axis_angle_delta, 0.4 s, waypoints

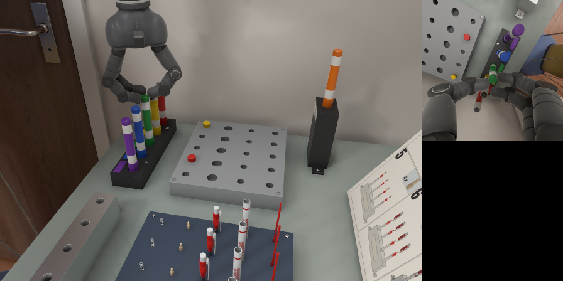R 547 54 104, 0 -1 -100, -100 -9 0, 6, tips 0 -17 159, 15 17 161, -15 6 158. Camera 633 -598 418, 6 83 -55, 100 -8 -1

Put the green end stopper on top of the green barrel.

position: -1.0 -0.5 1.4; rotation: -0.31 -0.41 0.86 0.3; gripper: 2.6; thumb: 0.0 -0.9 0.0; index: 0.0 0.8 0.0; middle: 0.0 1.6 0.1
